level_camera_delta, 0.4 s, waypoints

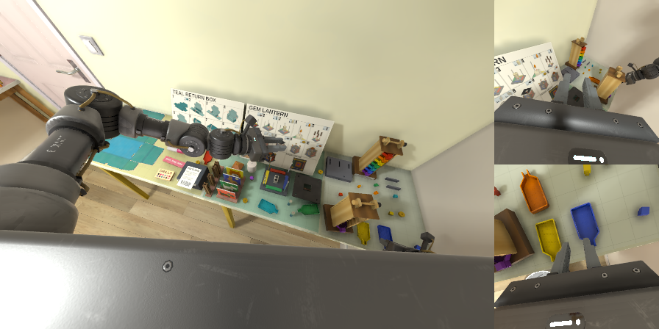R 573 739 86, 19 87 45, 93 -2 -36, 26. L 116 447 365, 94 28 22, 23 -1 -97, 25. Base. Camera 797, 0 85 53, 100 0 0

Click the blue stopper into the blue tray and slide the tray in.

R651502483509528497500 L500500500 B500500500
